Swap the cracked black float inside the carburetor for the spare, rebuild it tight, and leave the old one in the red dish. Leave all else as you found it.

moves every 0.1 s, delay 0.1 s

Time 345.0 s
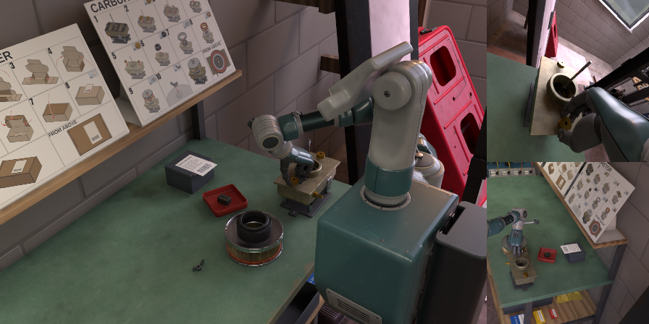C534 R528713544499600501583500556017t515529624i524562626m505561625r490543556l478542551e586648533

R499498499501444499500t500498500i499502500m500501500
R499498499501444499500t500497500i499502500m500502500
R500499498501444499500t501494500i500507500m501506500r500499502l500499501
R500499498501444499500t500494500i500507499m501508500r500499504l501498503
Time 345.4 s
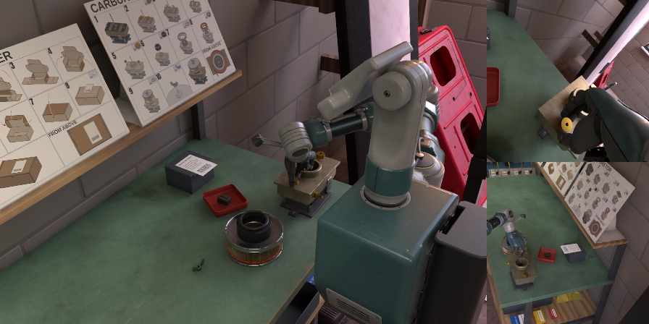C534 R528713544500600500515500599023t514526624i524565626m505564625r490543556l478542551e602648530

R501499498501446500500t500497500m501506500l501498506
R501499498501449500500m501502500r500499506l500500504
R501499499501453500500t500501500r499500504l500499502
R501500499500458500500r499500503l500500502
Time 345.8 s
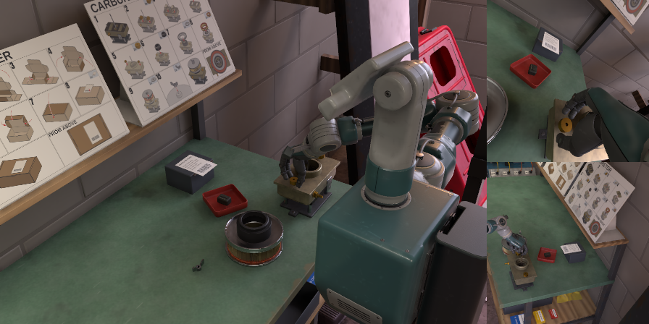C534 R528713543501600500440500580034t515522624i524571625m506571625r490541562l478540556e622649520

R500500500500462500500r500500502
R500500500500463501500l500500502
R500500499500464500500
R500499499500464500500r500499501
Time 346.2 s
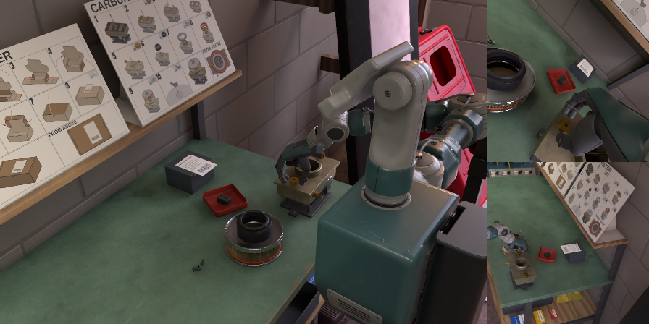C534 R528713543500600501406500533033t515523624i524571625m507571625r490541565l478540558e629648516

R500499498500463500500l501500501
R500499498500461500500r500499501
R500499498501459500500l500499501
R499500498501453499500
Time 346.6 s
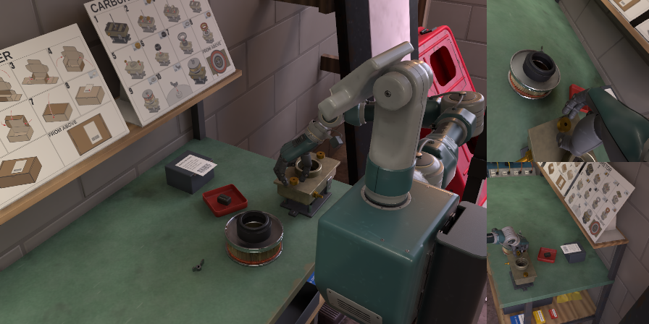C534 R528713543500600500403500478033t515523624i524571625m507571625r490540566l479540559e625648519

R500500498500447499500
R499499498500444499500
R500500498501444499500
R501500498501444499500
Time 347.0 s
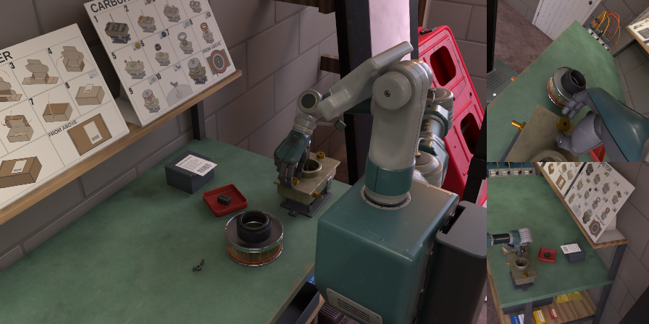C534 R528713543499600501447500415033t515523624i524571625m507571625r490540566l478539560e610650527

R501500498501444499500
R501499498501443498500
R501499499501447498500
R501499499501467498500
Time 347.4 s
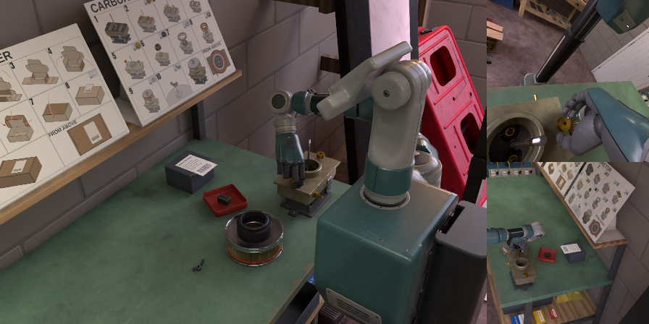C534 R528713543499600500528500404033t515523624i524571625m507571625r490540566l478539560e592652532

hold
R502500499501498499500
hold
hold
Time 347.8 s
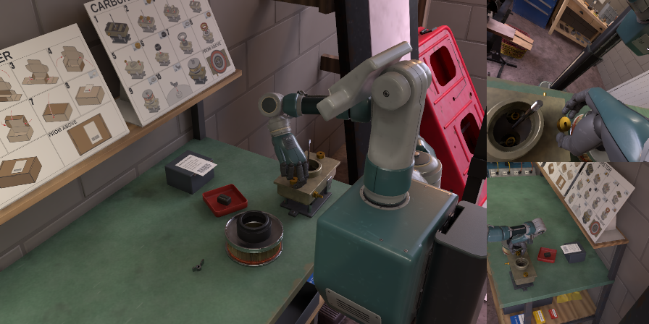C534 R528713543500600500546500411033t515523624i524571625m507571625r490540566l478539560e586652533

Rt500502500i500498500m500498500
Rt500504500i500495500m500495500
R500499499500501500500t500504500
Rt500504500i500495500m500495500
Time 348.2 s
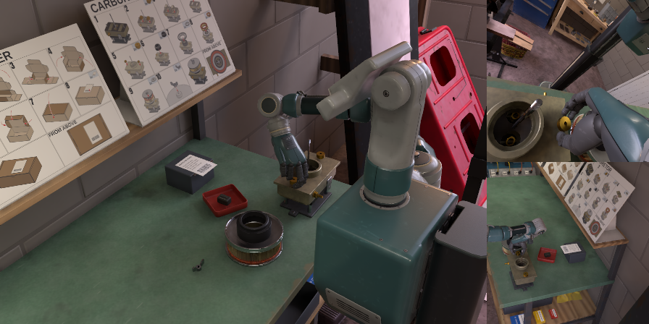C534 R528713543500600500545500411027t515525624i524568625m507567625r490540566l478539560e586652533

R500499498501501500500t500503500i500495500m500495500
R500499498501501500500t500503500i500495500m500495500
R500499498500502500500t500499500i500495500m500495500
R500499499500504500500t501506499i499497499m500498499l501500499
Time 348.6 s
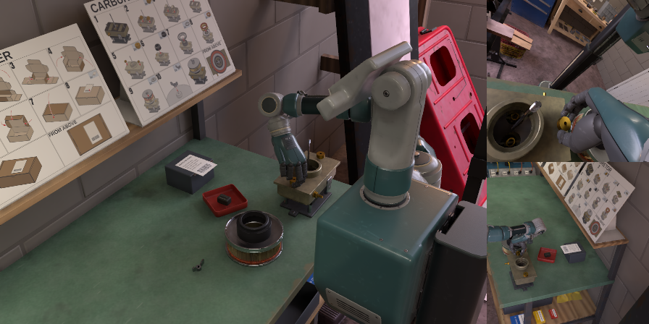C534 R528712543500600501544501410021t515528624i524563626m507563626r490540566l478539560e586652533

R500500499500511501500t501514496i499495498m499495497r500500497l501501497
R500500499500521501500t502521494i498492497m499492496
R500499498500536500500t502516495i498492497m499494497r500500497l501500497
R500499498500549500500t502511497i498493498m500496498r500500497l501500498
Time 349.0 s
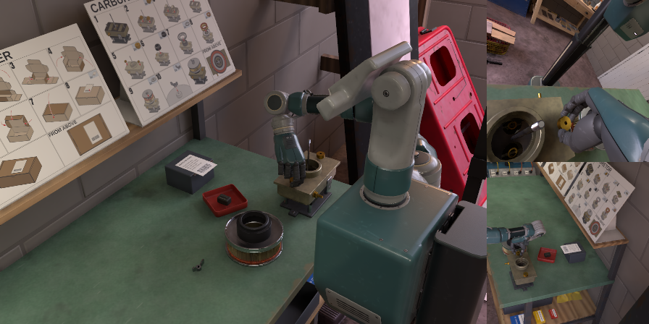C534 R528713544500600501521501402017t515530624i524563625m506561625r490540563l479540557e589653533

R500499498499554501500r500500497l500500498e542496489
R500499498499555502500t501512497r500500497l500500498
R499499498500556501500t502515495i499492497m500495498r500500497l500500498
R499499498500556501500t502517495i499491497m500494498l500501498
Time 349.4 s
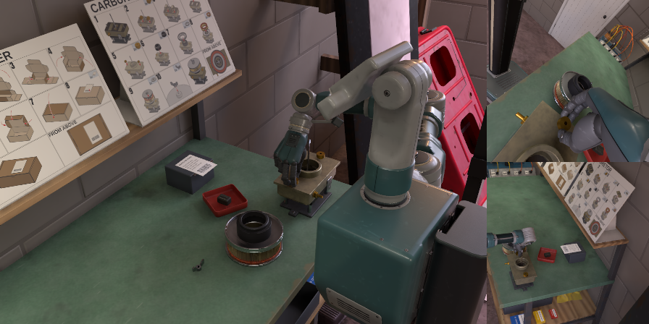C534 R528713543500600501444501417018t515530624i524563625m506561624r490540560l479539554e606652528

R499499498500553502500t503518494r500501498l500501498
R499499498500550502500
R499499498500544502500r499501499l500501499
R499499498500538501500
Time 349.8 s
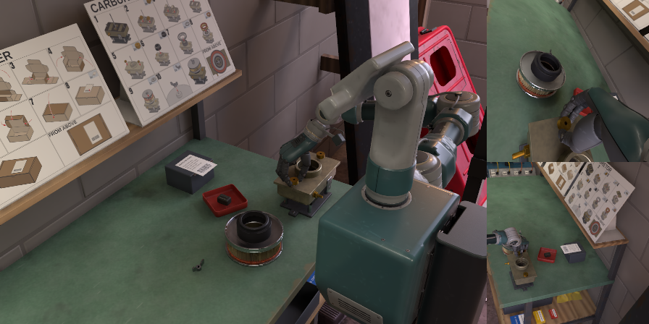C534 R528713543500600500402500481017t514530624i524562625m506561625r491540558l479540552e623649520

R499499498500535501500m500494497r500501499l500501499
R498499498500535501500
R498499498500535500500
R498499498500535500500r499501499
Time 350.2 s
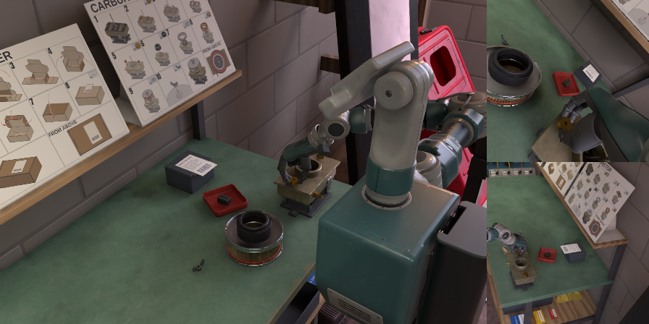C534 R528713543500600500406500534017t513530624i524562625m506561624r490541557l478542551e629648516

R498499498500536501500
R498499498500540501500
R498499499500544500500
R498499499500549500500t506517495m500493497r500501500e468508521
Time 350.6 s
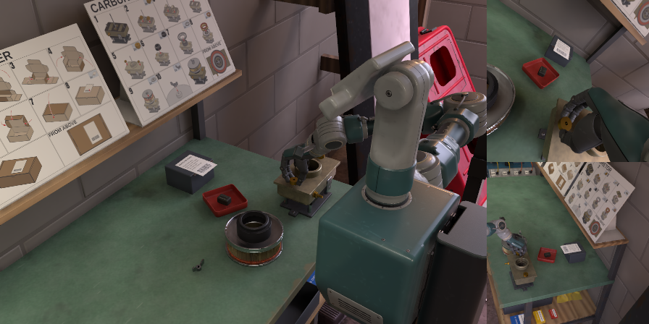C534 R528713543499600499440500580017t512531623i524562625m506562624r490542556l478542551e626648518

R498499499500553500500
R498499499500556500500e450507525
R498499499500557499500
R498499500500556499500
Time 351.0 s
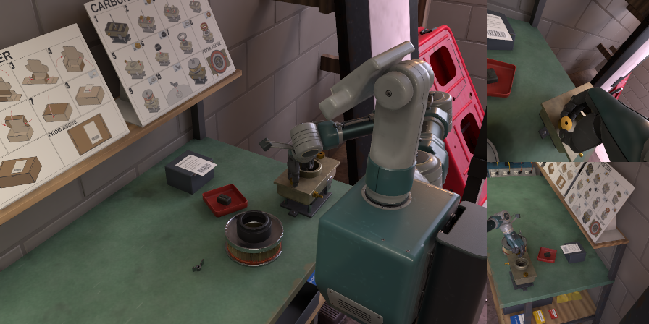C534 R528713543498600500515501599017t513531623i524562625m506562624r490543556l478542551e610652527

R499499500499556499500t507517495i498491497
R499500499499556499500e457495509
R499500499499555499500e463477508
R499499499500538499500
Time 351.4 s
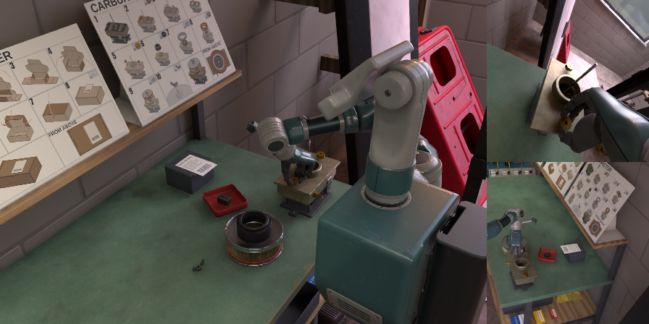C534 R528713543499600500583501556016t514531624i524563625m506562624r490543556l478542551e590654533

R500498500
R500499500500503499500
hold
hold
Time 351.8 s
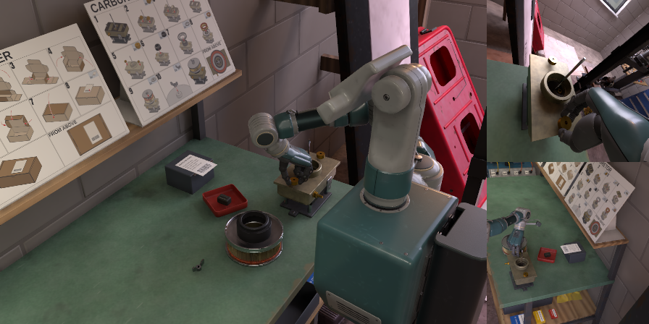C534 R528713543499600501594500534017t515531624i524563625m506562624r490543556l478542551e584650534

R499499500500488500500t505514496i498491497m500493498
R499499500500474500500t502506498i499496499m500497499
R499498500501460499500t499500500i500501500m500501500
R498499501501449499500t499499500
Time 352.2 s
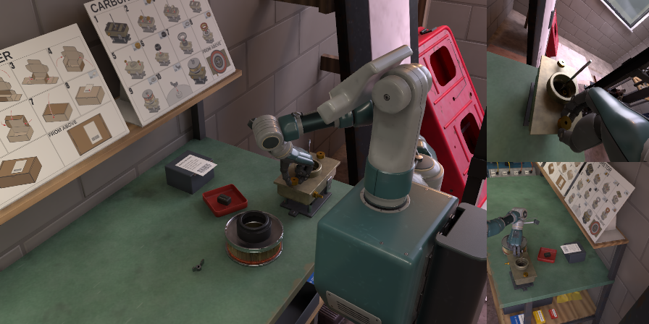C534 R528713543499600500582501557018t515530624i524564625m506562624r490543556l478542551e586649533

R498499500501444499500t500499500i500502500m500502500
R499498499502444499500t501498500i500502500m500502500
R501498498502444499500t500496500i500505500m500504500
R502498498502444499500t500494500i500505500m500505500r500498504l500500503
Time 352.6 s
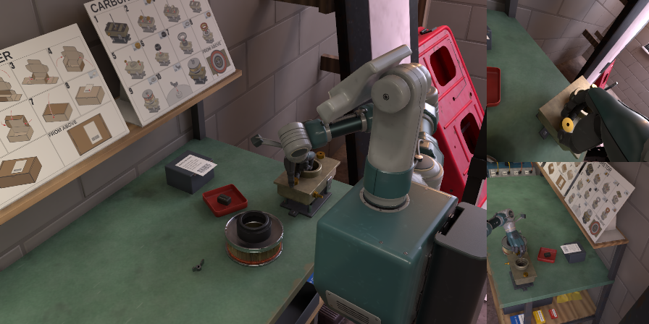C534 R527713544500600500515500599023t515528624i524566625m506566625r490543556l478542551e602649530

R502499498501446499500t500494500r500499504l500499503
R501499499501448500500t500497500r500499507l501498506
R500499499501453500500i499501500r500499505l501499503
R500500499501458500500t500501500r500499505l500500503
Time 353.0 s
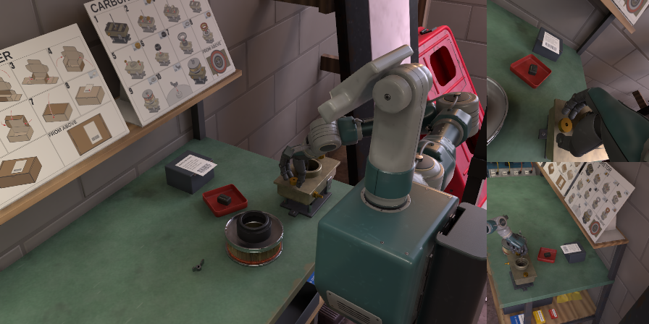C534 R528713543500600500440500580033t515522624i524570625m506570625r490541562l478540556e623650520

R500500500501461500500r500500502l500500502
R501499500500463500500r500500502
R501499499500464500500
R500500499500464500500l500499501
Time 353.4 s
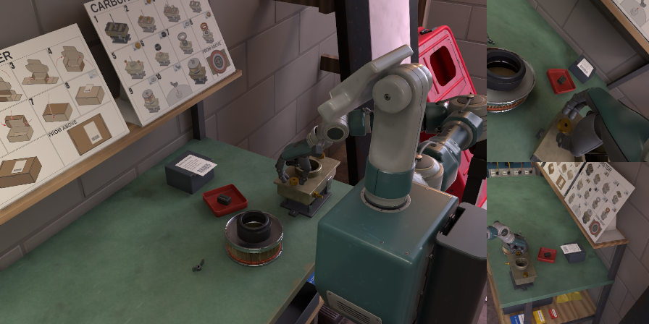C534 R528713543501600500406500533033t515523624i523571625m506570625r490540566l478540558e629649516

R500500499500463500500
R500500499500461500500
R500499498501459500500
R499499498501453499500l501500500
